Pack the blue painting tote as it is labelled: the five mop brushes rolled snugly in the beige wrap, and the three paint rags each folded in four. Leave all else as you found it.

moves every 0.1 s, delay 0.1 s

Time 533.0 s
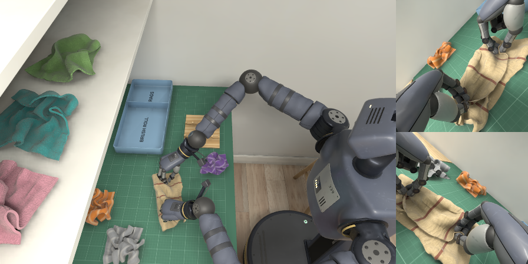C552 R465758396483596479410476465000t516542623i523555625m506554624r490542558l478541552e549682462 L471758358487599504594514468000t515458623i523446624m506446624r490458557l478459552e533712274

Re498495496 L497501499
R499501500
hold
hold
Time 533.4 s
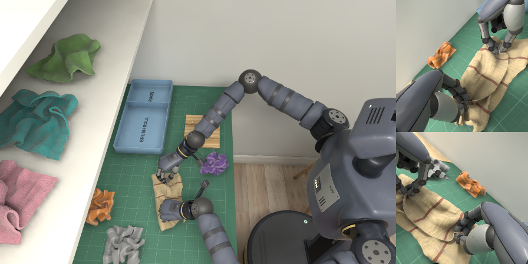C552 R464759396482596479410476465000t516542623i523555625m506554624r490542558l478541552e548681460 L470758358487599504594514469000t515458623i523446624m506446624r490458557l478459552e533712274

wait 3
R499501499
hold
hold
R500501500
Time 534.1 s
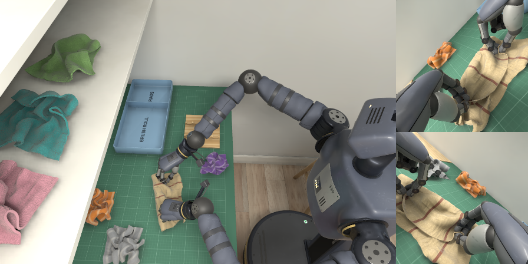C552 R464759396482596479410476465000t516542623i523555625m506554624r490542558l478541552e548681460 L470758358487599504594514469000t515458623i523446624m506446624r490458557l478459552e533712274

hold
R499501500 L498501500
R497501500 L497501500
R496501499 L496501500
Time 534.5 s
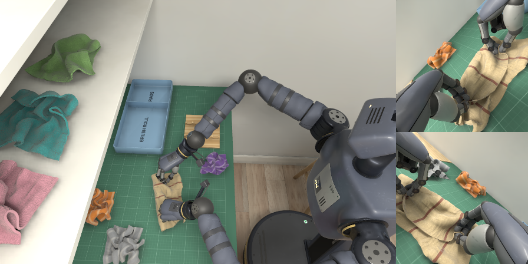C552 R464759396482596479410476465000t516542623i523555625m506554624r490542558l478541552e548681460 L470758358487599504594514469000t515458623i523446624m506446624r490458557l478459552e533712274

R496501499 L495501499
R496501500 L495501499
R495501500 L495501500
R495501499 L494501500
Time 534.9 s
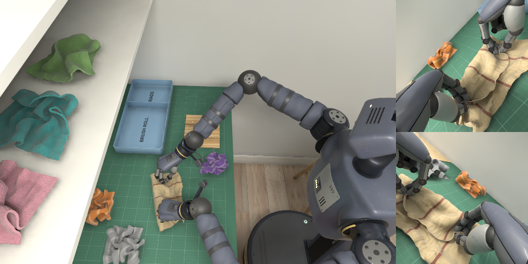C552 R462759396482596479410476465000t516542623i523555625m506554624r490542558l478541552e547680459 L469758358487599504594514469000t515458623i523446624m506446624r490458557l478459552e533712275

R495501499t500501500i500500499m500499500e498501497 L494502500
R495501500t500502500i500499499e499503499 L495502500
R496502500t500503499e499503499 L495502500
R496502499t500501500i500500501e498501497 L494502499
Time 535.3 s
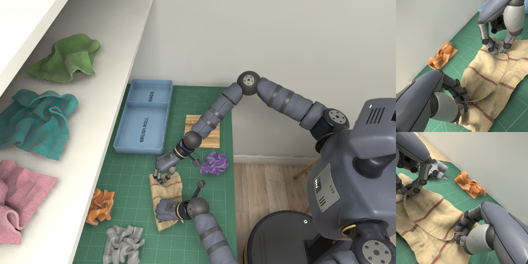C552 R460759395482596479410476465000t516541623i523555624m506554624r490542558l478541552e546680457 L467758358487599504594514469000t515459623i523446624m506447624r490458557l478459552e533712276

R495502499t500502499i500499500r500500501l500500501e498502497 L494502499
Re498503498 L495502499
Rt500504499i500498499m500499500
Rr500500499l501500499
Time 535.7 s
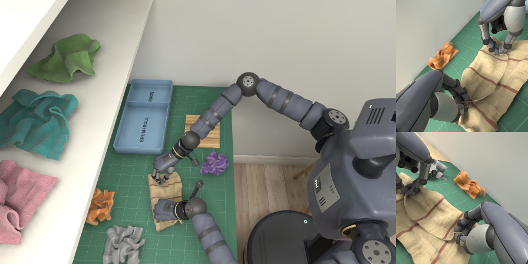C552 R459759395482596479410476465000t516541623i524555625m506553624r490542558l478541553e545681457 L465758358487599504594514469000t515459623i523446624m506447624r490458557l478459552e532712276

hold
hold
R502503498498501504500m500498499r500501499 L500502500502499506500
R503502499497502510500 L502501500504498512500e506508489
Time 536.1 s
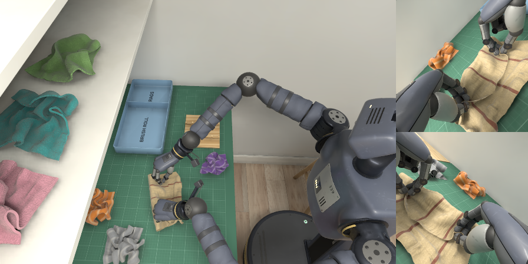C552 R459759395482596479410475465000t516541623i524555625m506554625r490542558l479541552e545681457 L465758358485599505594515469000t515459623i523446624m506447624r490458557l478459552e532712276

R503500503496503513500 L504501501504498515500
R503499503496503514500 L503500501504498515500
R503498502496503514500 L504500501505498515500
R503498502496503513500 L504499501505498515500t500498499i500501500
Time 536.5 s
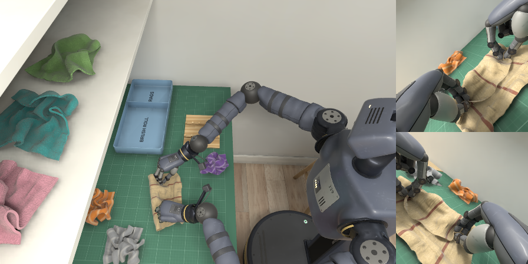C552 R460759395464590475415457470000t516542623i524555625m507554625r490543557l479541552e553701467 L465758358464593510589537473000t515458623i523446624m506446624r490458557l478459552e535717272

R503499502496503513500 L504499501505498515500t500497499
R503499502497503513500 L503499501504498514500t500498499
R502499502498502508500 L502500501503498509500t500497499
L501500501501499504500t500498500
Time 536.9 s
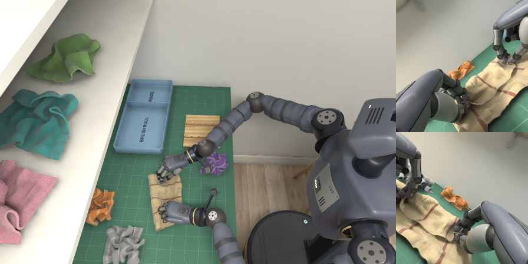C552 R461758396447580473423441476000t516542623i524555625m507554625r490543557l479541552e561719470 L466757359446583514580556479000t515459623i524446625m506446624r490458557l478459552e540725270

R500500499499500501500 Lt500499500i500499500r500500501l501501501
L500500500r500500502l501501502
Li500501500
Li500501500r500501502
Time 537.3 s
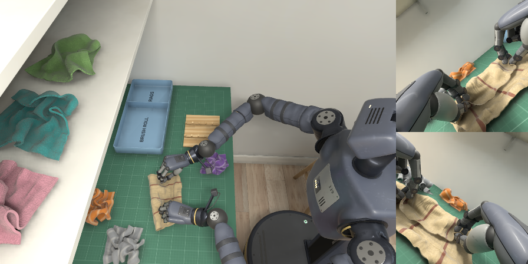C552 R461758396446579472424440477000t516542623i524555625m507554625r490543557l479541552e563721470 L466757359444582514579558480000t516458623i524445625m506446624r490458559l479459553e540727271

Ll500500501
R500499500 Lm500501500
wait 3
L499501500e498496500
R499501500 L498502500e498497501
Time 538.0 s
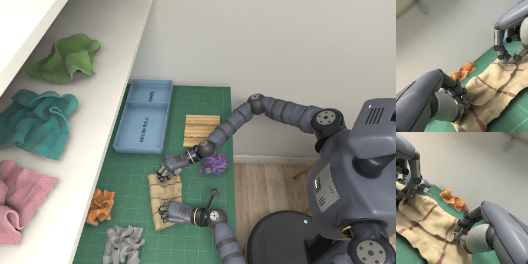C552 R461758396446579472424440477000t516542623i524555625m507554625r490543557l479541552e563721470 L466757359444582514579557480000t516459623i524445625m506447624r490459560l479460555e540727271

R498501500 L498502501
R498501499 L498502501
R498501499 L497501500
R497501499 L496501500
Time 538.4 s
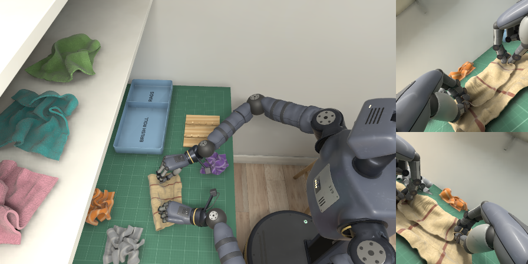C552 R460758396446579472424440477000t516542623i524555625m507554625r490543557l479541552e562722469 L465758359444582514579557479000t516459623i524445625m506447624r490459560l479460555e540726271

R497500500 L496500500
R497500500 L496500500
R496500500 L496500500
R496500499 L496500499
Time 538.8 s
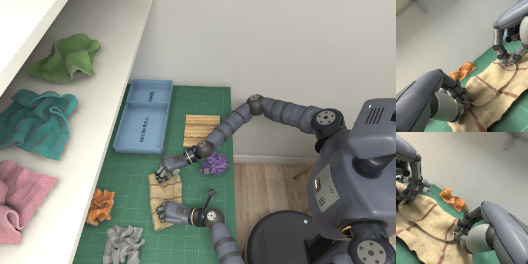C552 R459758396446579472424440477000t516542623i524555625m507554625r490543557l479541552e562722469 L463758359444582514579557480000t516459623i524445625m506447624r490459560l479460555e539726272

R497500499 L495500499
R497500499 L495500500
R496500500 L496500500
R496500500 L496501500
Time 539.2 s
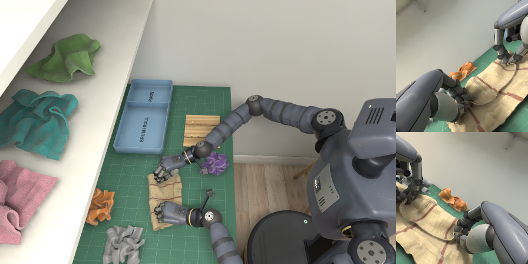C552 R457758395446579472424440477000t516542623i524555625m507554625r490543557l479541552e561722468 L461758359444582514579558480000t516459623i524445625m506447624r490459560l479460555e539726272

hold
hold
hold
hold
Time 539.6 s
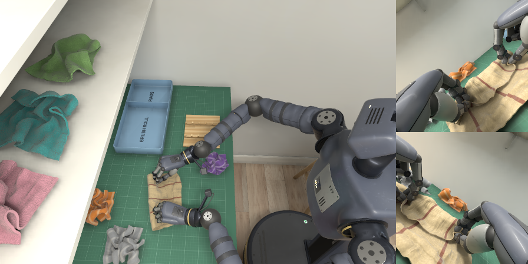C552 R456758395446579472424440477000t516542623i524555625m507554625r490543557l479541552e560721467 L460758359444582514579558480000t516459623i524445625m506447624r490459560l479460555e539726273

L499500500
R499500500 L497500500
R498501500 L496500500
R497501499 L496501499
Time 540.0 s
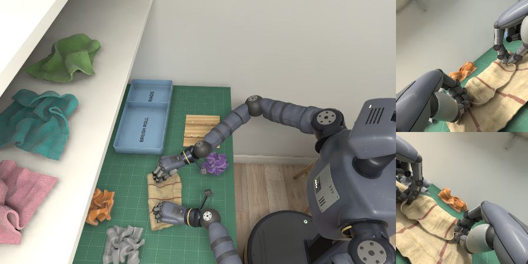C552 R456758396446579472424440477000t516542623i524555625m507554625r490543557l479541552e560721467 L460758359444582514579558480000t516459623i524445625m506447624r490459560l479460555e539726273

L496501499
R498500500 L496501500
R498501500 L496501500
R498501499 L497501500
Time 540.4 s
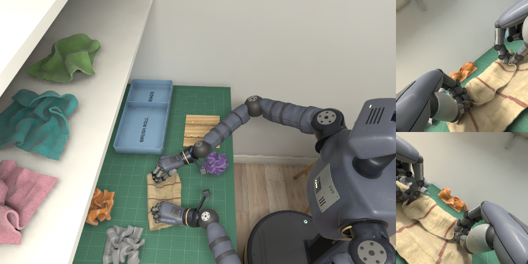C552 R455758395446579472424440477000t516542623i524555625m507554624r490543557l479541552e559721467 L459758359444582514579558480000t516459623i524445625m506447624r490459560l479460555e538725273

hold
Lt500498499
L499501500t500499500
R499500500
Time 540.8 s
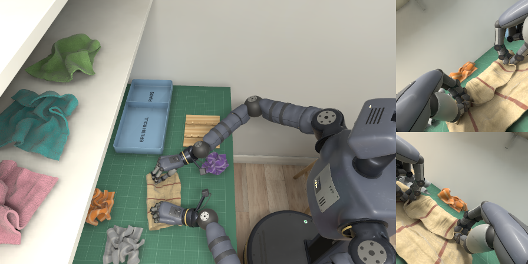C552 R455758395446579472424440477000t516542623i524555625m507554624r490543557l479541552e559721466 L458758359444582514579558480000t516459623i524445625m506447624r490459560l479460555e538725274

hold
hold
Lt500498499
R500501500 Lt500497499i500501500
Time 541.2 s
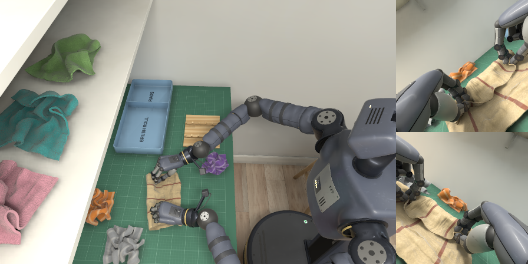C552 R455758395446579472424440477000t516542623i524555625m507554624r490543557l479541552e559721466 L458758359444582514579558480000t516459624i524445625m506447624r490459560l479460555e538725274

R501501501 Li499502500m500501500r500499499
R502500502 Lt500496499m500502500l500500499
R503500502 Li499502499r500499498
R503500503 Lt500495498i500502499l500499498
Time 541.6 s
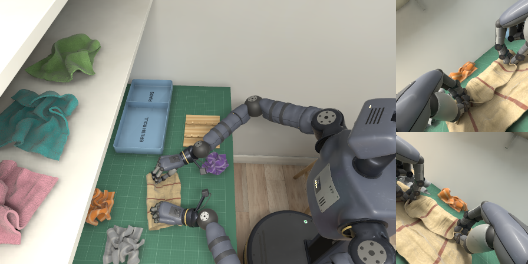C552 R455758396446579472424440477000t516542623i524555625m507554625r490543557l479541552e560721467 L458758359444582514579558480000t516459624i523446625m506447624r490458560l478460554e538725274

R502500503
R502500502 Lt500497499
R503500502 Lt500498500i500501500m500501500r500500501l501501501
R502500503
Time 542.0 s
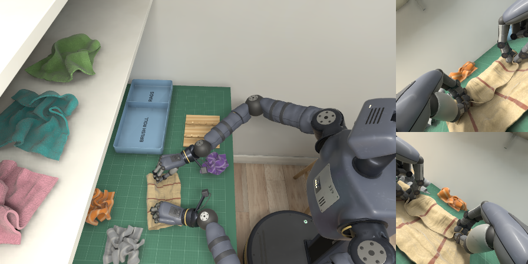C552 R456758397446579472424440477000t516542623i524555625m507554625r490543557l479541552e561721468 L458758359444582514579557480000t516459623i524446625m507447625r490458558l478459553e538725274

R501500504500501500500
R500500504500502500500 Lr500501501l500500501
R500500505500502500500 Lt500497499
R500500505500502500500 Lm499502499
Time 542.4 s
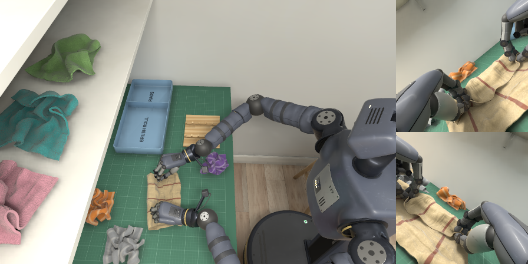C552 R457758398446579473423440478000t516542623i524555625m507554625r490543557l479541552e562722469 L458758359444582514579557480000t516459624i524446625m507447625r490458559l479460554e538725274

R500500505500502500500
R500500505500502500500
R500501505 Lm500502499
R500501505500502500500
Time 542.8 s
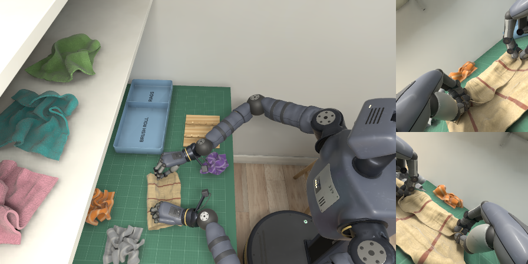C552 R457758401445579474423440480000t516542623i524555625m507554625r490543557l479541552e563722469 L458758359444582514579557480000t516458624i524446625m506447625r490459560l479460554e538725274

R500500505
R500500503500501500500
R500500501500501500500
hold
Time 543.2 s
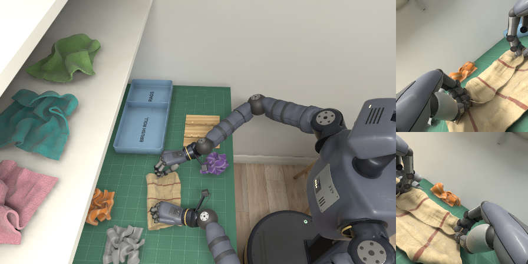C552 R457759403444579476422440482000t516542623i524555625m507554625r490543557l479541552e563722470 L458758359444582514579557480000t516458624i524446625m506447625r490459560l479460554e538725274

hold
Rm499499499
Rt499498500i500502500m500502500r500499502l500499502
Rt499493501i500505501m500506501r500498506l501498506
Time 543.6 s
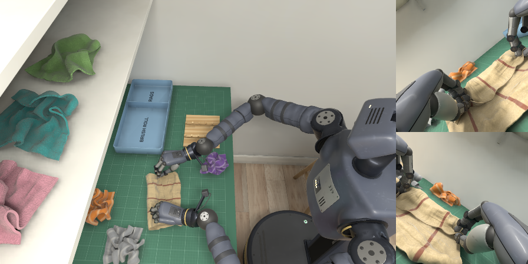C552 R457759403444579476422440482000t516542623i524555625m506554625r490543557l479541552e564723470 L458758359444582514579557480000t516458624i524446625m506447625r490459560l479460554e538725274

Rt499490501i500506501m500507501r500497506l500499504
Rr500499506l500499503
Rr500500504l500500502
Rt500495501r500500502
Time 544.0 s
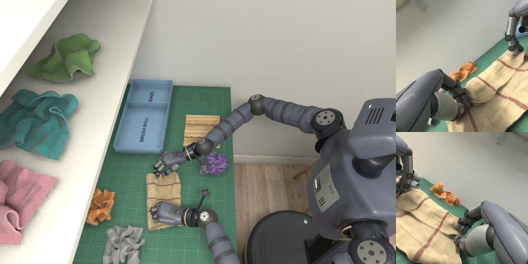C552 R457758403444579476422440482009t515536624i524560626m506560625r490540563l479540557e563723470 L458758359444582514579557480000t516458624i524446625m506447625r490459560l479460554e538725274

Rt500495501r500500501l500500502
Rt500494501
hold
Rt499494502
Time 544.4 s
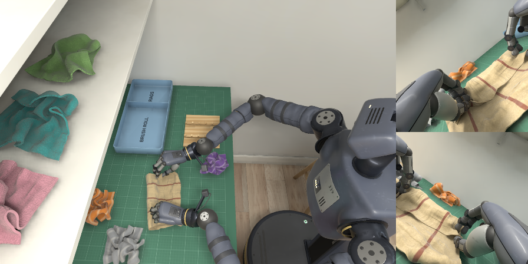C552 R457758403444579476422440482011t515535623i524561626m506561625r490540566l479539559e563722470 L458758359444582514579557480000t516458624i524446625m506447625r490459560l479460554e538725274

Rt499493502
hold
R501501501t500492502i500501500m500501500
R503499501t500491502
R505498502t499490502
R505498502t499491501i500501500m500501500
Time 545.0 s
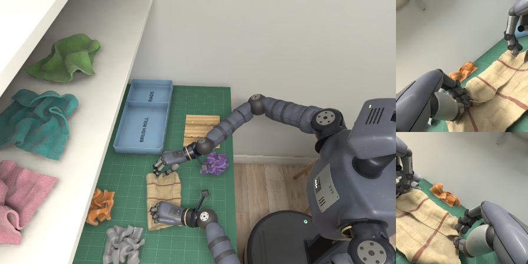C552 R457758403444579476422440482013t515533624i524562626m506562625r490540566l478539559e564722470 L458758359444582514579557480000t516458624i524446625m506447625r490459560l479460554e538725274

R504498502t499491501i500501500m500501500
R504498502t499492500
R503496501500499499500t500492500i500502500m500502500
R502494499500498498500
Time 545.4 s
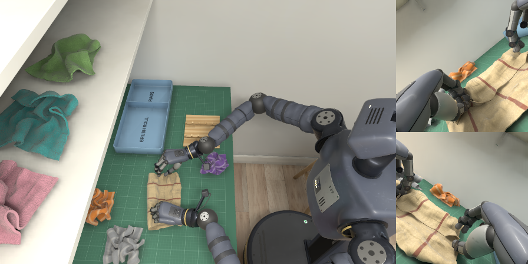C552 R459757403444579476422440482020t515527625i524563626m506563625r490540566l478539559e565721472 L458758359444582514579557480000t516458624i524446625m506447625r490459560l479460554e538725274

R501492497501497497500t500495500i500503500m500503500
R501492497501497496500t500503500
R500491497500497495500i500503500m500503500
R500492497500497495500
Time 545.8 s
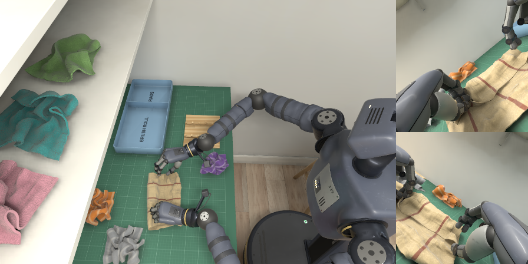C552 R460754403449582475420443479029t515522625i524565626m506566625r490540566l478539559e563716473 L458758359444582514579557480000t516458624i524446625m506447625r490459560l479460554e538725274

R500492498500497496500t500500499i500503500m500503500
R501492498500497496500
R500493496500497496500t500497500i500504500m500504500
R498495494501497496500t500498500
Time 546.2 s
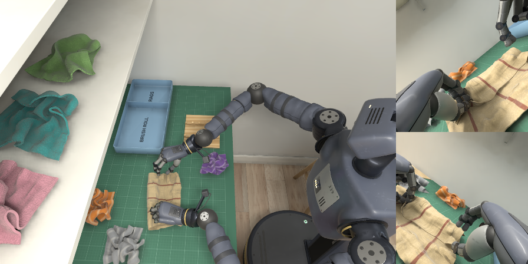C552 R460751401455585472418449475029t515525624i524568626m506569625r490540566l478539559e561708473 L458758359444582514579557480000t516458624i524446625m506447625r490459560l479460554e538725274

R496497492501497495500t500497500i500504500m500504500
R495497492501498495500
R496497491501498495500t500496500i500503500m500503500
R496498492501497495500
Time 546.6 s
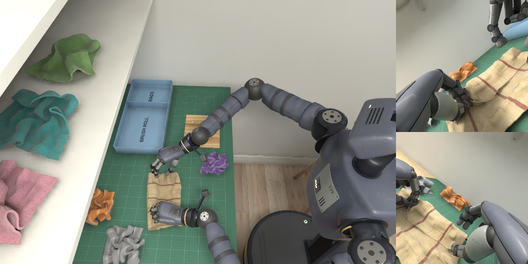C552 R459750398462588472416455471036t515522624i524573626m506573625r490540566l478539559e556700471 L458758359444582514579557480000t516458624i524446625m506447625r490459560l479460554e538725274

R496498492501497496500t500496500i500503500m500503500
R496497492501498496500e489475487 Le500499500
R497498492501497495500t501496500i500504500m500504500e487472484
R496497492501497495500
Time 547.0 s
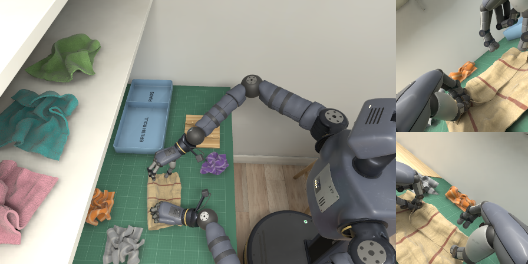C552 R458749395470591471414461468043t514518624i524576626m506576626r490540566l478539559e551691466 L458758359444582514579557480000t516458624i524446625m506447625r490459560l479460554e538725274

R497499491501497495500t500496500i500504500m500504500
R497498491501497495500e488467475
R496497495
R497497498501500499500 L500500499
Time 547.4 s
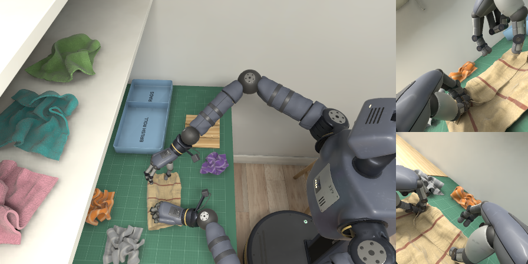C552 R457748391478593471413468463051t515514624i524580626m506580626r490540566l478539559e546678457 L458758359444582514579557480000t516458624i524446625m506447625r490459560l479460554e538725274

hold
hold
hold
hold
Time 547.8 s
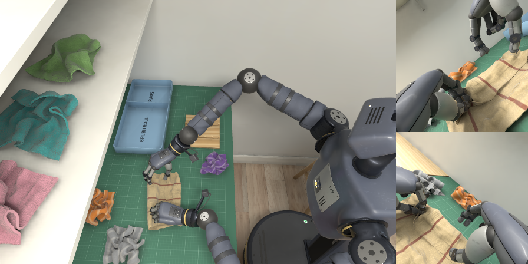C552 R456748391479594472413469463052t515513624i524580626m506580626r490540566l478539559e545675455 L458758359444582514579557479000t516458624i524446625m506447625r490459560l479460554e538725274

L500500500
R499500499501501499500t500498500i500502500m500502500
R497500496502502497500
R495501494504503496500t500497500i500503500m500503500e494499489
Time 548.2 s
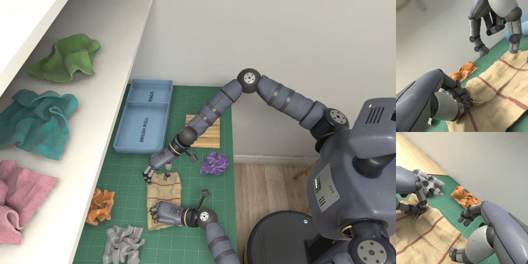C552 R456748390480594473412470463054t515512624i524581626m506581626r490540566l478539559e545675454 L458758359444582514579557480000t516458624i524446625m506447625r490459560l479460554e538725274

R495501493504503496500e494504491
R496502493504503496500t500497500i500503500m500503500e494503490
R495501494504504496500e494503490
R495502494504504496500t500496500i500504500m500504500e494504490
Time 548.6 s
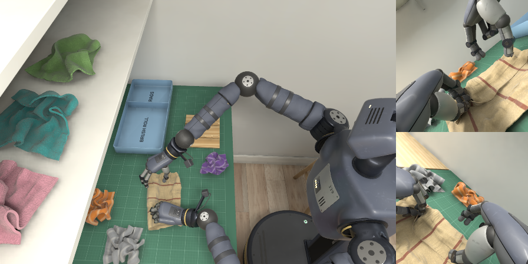C552 R454748388485597480409478466059t515510624i524584626m506584626r490540566l478539559e543674450 L458758359444582514579557480000t516458624i524446625m506447625r490459560l479460554e538725274

R495502494504504496500e494504489
R496502493504503496500t500496500i500504500m500504500e494503488
R495501493504503496500m500502500
R496502495503503497500
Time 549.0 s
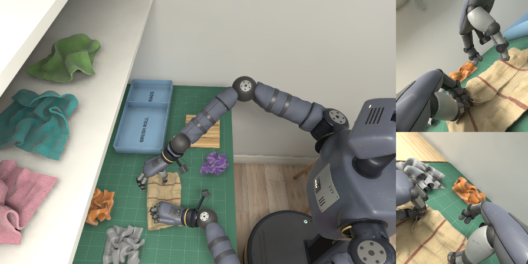C552 R452749385490599486406486470067t515506624i524588626m506588626r490540566l478539559e540676445 L458758359444582514579557480000t516458624i524446625m506447625r490459560l479460554e538725274

R499504497
R500506500501500499500e499507500
R500506501
R500507501
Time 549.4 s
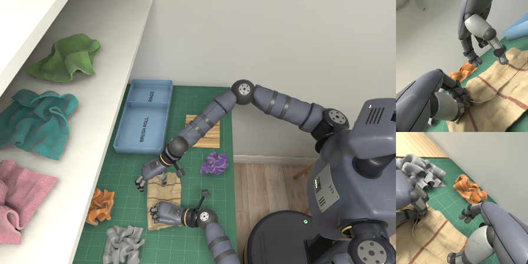C552 R451751384492599489405489471069t515505624i524589626m506589626r490540566l478539559e538678442 L458758359444582514579557480000t516458624i524446625m506447625r490459560l479460554e538725274

R500505499
R500506499t500503500m500499500
R500506500500501499500t501507500i499498500m500496500r500500499l500500499
R500506500t500502500i499500500m500499500r499500500l500500501
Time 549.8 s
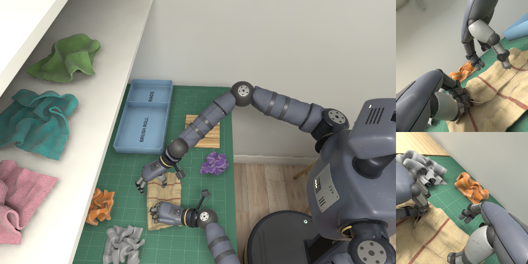C552 R451754384492599489405489471068t515506624i524589626m506588626r490540566l478539559e538679442 L458758359444582514579557480000t516458624i524446625m506447625r490459560l479460554e538725274

R500506500t500498500i500499500m500501500
R500506500m500502500r500500501
R500506500t500498500m500501500
R500504500t500502500i500501500m500499500l501500500
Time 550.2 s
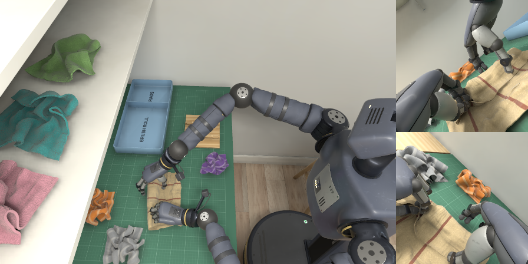C552 R451757384493599489405490472067t515506624i524588626m506588626r490540566l478539560e538681441 L458758359444582514579557480000t516458624i524446625m506447625r490459560l479460554e538725274

R500502500500499501500t500507500i500498500m500497500r500500499l501500499
R499500500t500504500i500496500m500495500r500500499
R499500500499499502500r500501500
R499500500499499502500t500502500i500496500m500495500r500500501
